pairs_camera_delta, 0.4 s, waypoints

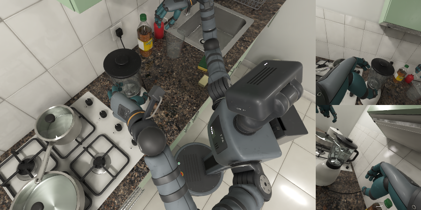R 26 -367 786, -42 55 72, -86 0 -51, 26, tips 16 26 125, 21 67 125, 4 67 125, -12 68 122, -28 70 109. L -82 -44 541, 14 -41 90, 96 29 -2, 68, tips 15 -5 124, 24 -88 125, 6 -89 125, -10 -40 66, -22 -39 59. Camera 868, 0 -47 -88

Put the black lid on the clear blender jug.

done
